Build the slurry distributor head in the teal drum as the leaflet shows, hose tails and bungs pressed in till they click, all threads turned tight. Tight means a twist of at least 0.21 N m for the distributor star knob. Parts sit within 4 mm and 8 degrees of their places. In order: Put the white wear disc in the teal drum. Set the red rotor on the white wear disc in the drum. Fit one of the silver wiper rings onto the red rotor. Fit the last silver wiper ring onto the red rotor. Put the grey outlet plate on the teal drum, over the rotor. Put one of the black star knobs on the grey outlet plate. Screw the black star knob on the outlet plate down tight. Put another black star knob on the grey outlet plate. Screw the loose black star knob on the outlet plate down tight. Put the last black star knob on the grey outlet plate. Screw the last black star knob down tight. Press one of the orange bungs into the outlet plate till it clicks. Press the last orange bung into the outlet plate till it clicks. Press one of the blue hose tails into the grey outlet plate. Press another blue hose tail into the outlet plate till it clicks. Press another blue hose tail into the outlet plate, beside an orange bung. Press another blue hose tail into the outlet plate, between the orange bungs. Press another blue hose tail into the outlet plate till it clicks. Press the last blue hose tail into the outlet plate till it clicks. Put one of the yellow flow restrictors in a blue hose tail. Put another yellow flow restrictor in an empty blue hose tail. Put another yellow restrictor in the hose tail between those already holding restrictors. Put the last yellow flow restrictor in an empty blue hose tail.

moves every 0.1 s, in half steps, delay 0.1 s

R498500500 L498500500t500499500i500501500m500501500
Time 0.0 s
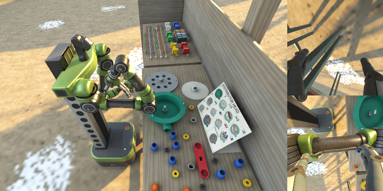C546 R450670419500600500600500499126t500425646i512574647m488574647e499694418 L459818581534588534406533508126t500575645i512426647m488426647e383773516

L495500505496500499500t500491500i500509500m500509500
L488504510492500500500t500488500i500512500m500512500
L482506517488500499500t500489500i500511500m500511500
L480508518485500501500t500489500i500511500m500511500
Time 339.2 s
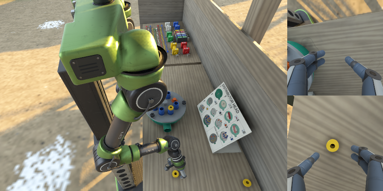C546 R535750334500600500447500585079t500451645i512548646m488548646e453660319 L511729526500600499523501597050t500534646i512467646m488467647e463673435

hold
hold
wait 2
R500500498 L498500498
R502500498
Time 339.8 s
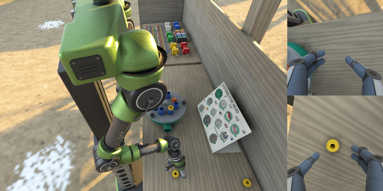C546 R535750334500600500447500585079t500451645i512548646m488548646e453660319 L511729526500600499523501597050t500534646i512467646m488467647e463673435

L500500498
L500500498
hold
hold
R492500488
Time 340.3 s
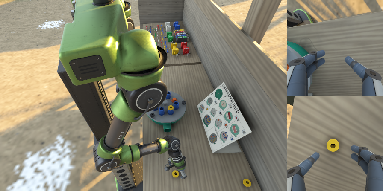C546 R536750334500600500447500585079t500451645i512548646m488548646e453660319 L511729526500600499523501597050t500534646i512467646m488467647e462673435

R489500477
hold
R493498486
hold
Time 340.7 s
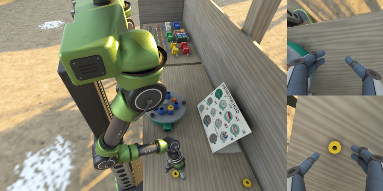C546 R534751331500600500447500585079t500451645i512548646m488548646e451660322 L511729526500600499523501597050t500534646i512467646m488467647e462673435

hold
hold
R502516500t500505500i500495500m500496500
R502532500t500513500i500488500m500488500
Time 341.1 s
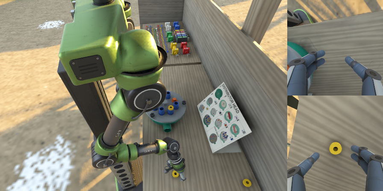C546 R534751331500600500447500585078t500452645i512547646m488548646e450659322 L511729526500600499523501597050t500534646i512467646m488467647e462673435

R502546500t500513500i500488500m500488500
R500550498t500513500i500488500m500488500
R500544498498500500500t500512500i500488500m500488500
R500532500t500512500i500488500m500488500
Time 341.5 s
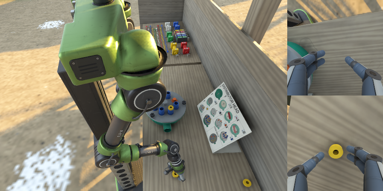C546 R534757331500600500447500585052t500465645i512535646m488535647e453661323 L511729526500600499523501597050t500534646i512467646m488467647e462673435

R500518500t500511500i500488500m500488500
Rt500503500i500497500m500497500
Rt500516495i500488497m500488497
Rt500530486i500477492m500477492
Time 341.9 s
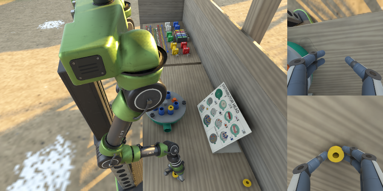C546 R535760331500600499447501585034t500474645i512526647m488526647e454662323 L511729526500600499523501597050t500534646i512467646m488467647e462673435

Rt500538479i500469487m500469487
hold
Ri500468486m500467486
Rt500534482i500467486
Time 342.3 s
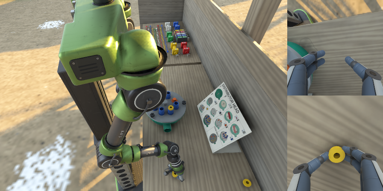C546 R535761331500600499447501585029t500479643i512525646m488526646e454662323 L511729526500600499523501597050t500534646i512467646m488467647e462673435

R498488500
R498468500500498500500
R497440512502486500500
R495412532502466500500
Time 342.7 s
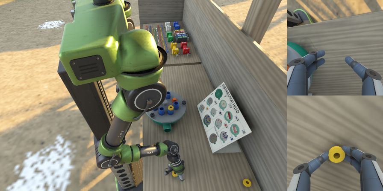C546 R534756331500600499446501584029t500479643i512525646m488526646e453661322 L511729526500600499523501597050t500534646i512467646m488467647e462673435

R493400562504448501500
R488402592503438503500
R484412613503432503500
R482420631503430503500
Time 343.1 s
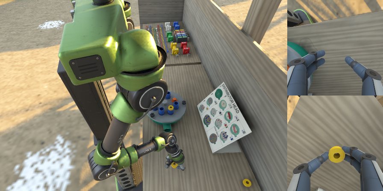C546 R533743341500600500426499567029t500479643i512525646m488526646e452657311 L511729526500600499523501597050t500534646i512467646m488467647e462673435

R480426639503428505500
R480428647503426505500
R478430651503426505500
R477434655501424504500
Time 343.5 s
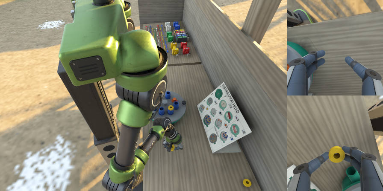C546 R531729366497600501404497527029t500479643i512525646m488526646e475661295 L511729525500600499523501597050t500534646i512467646m488467647e462673435

R476442657502426502500
R476454658502426502500
R477464661502426500500
R477476661502426500500
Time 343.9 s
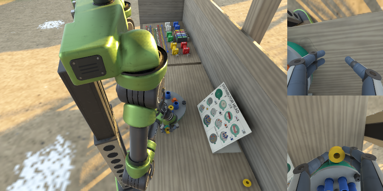C546 R527722388496600499400496491029t500479643i512525646m488526646e486666303 L511729526500600499523501597050t500534646i512467646m488467647e462673435

R477482663502426500500
R477486661500426500500t500533483i500467485m500466485
R479488655500428500500
R480492639502436498500
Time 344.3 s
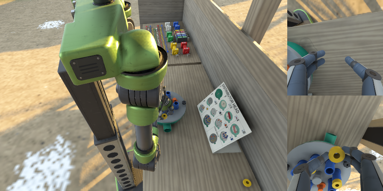C546 R523719418496600497415495447029t500479643i512525646m488525646e495673326 L511729526500600499523501597050t500534646i512467646m488467647e462673435

R485498615502448498500
R489508581502464500500
R493514550502480500500
R495512523502490500500
